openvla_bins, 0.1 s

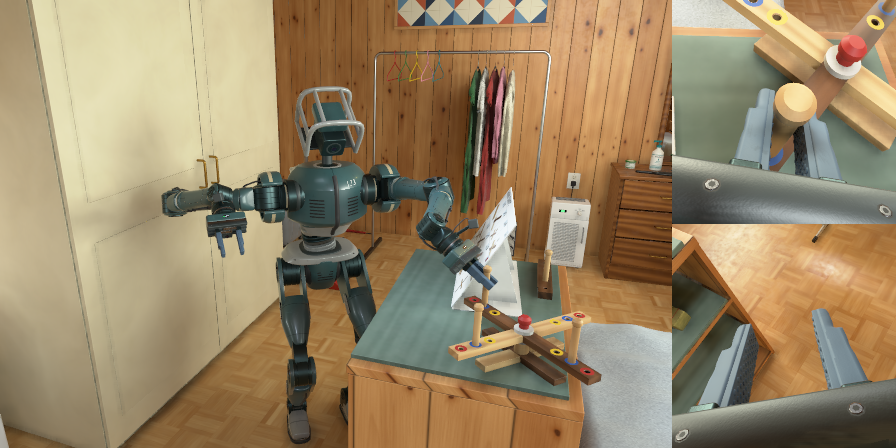R -290 76 1447, 29 78 -55, -94 12 -33, 41. L 391 151 1312, 67 68 -29, -59 26 -77, 16. Base. Camera 1544, -1 -95 -31

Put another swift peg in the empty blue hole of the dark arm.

128 128 128 128 128 128 96 128 129 128 128 128 128 34 128 128 128
